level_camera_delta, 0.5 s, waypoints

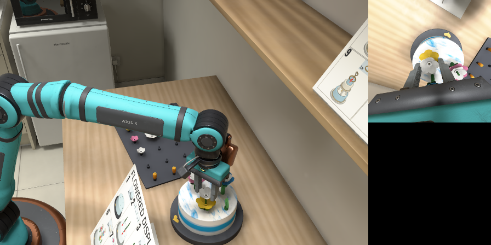R 73 816 739, 0 100 0, -80 0 60, 41. Camera 982, 1 61 79, 100 -1 0

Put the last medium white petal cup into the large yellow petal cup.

R501506502500500500498
